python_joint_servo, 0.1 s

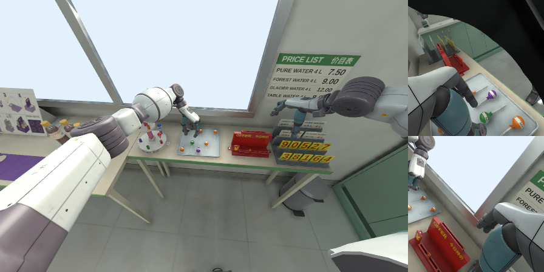R joints 61 95 -51 127 -117 44 -143, 569 -438 265, 10 1 -99, 98 15 10, 119, tips 21 -14 152, 30 130 154, 6 130 154. L joints 89 9 -80 43 111 -92 -81, 751 -19 74, -27 13 -96, 45 89 -1, 22, tips 22 -28 153, 23 -87 155, 9 -54 93. Torso joints 509. Base. Camera 174 -13 679, 67 -10 -74, -15 -99 0
right.servo_j([1.070, 1.660, -0.891, 2.221, -2.040, 0.764, -2.487])
right.gripper.move(0.119)
right.move_thumb(0.021, -0.014, 0.152)
right.move_index(0.030, 0.130, 0.154)
right.move_middle(0.006, 0.130, 0.154)
left.servo_j([1.558, 0.164, -1.391, 0.747, 1.932, -1.611, -1.407])
left.gripper.move(0.022)
left.move_thumb(0.022, -0.028, 0.153)
left.move_index(0.023, -0.087, 0.155)
left.move_middle(0.009, -0.054, 0.093)
torso.move(0.509)
base.move(0.000, 0.000, 0.000)

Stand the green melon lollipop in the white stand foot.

right.servo_j([1.070, 1.661, -0.891, 2.220, -2.039, 0.762, -2.488])
right.move_middle(0.006, 0.130, 0.155)
left.servo_j([1.546, 0.162, -1.394, 0.756, 1.922, -1.596, -1.400])
left.move_thumb(0.022, -0.028, 0.154)
left.move_index(0.022, -0.087, 0.154)
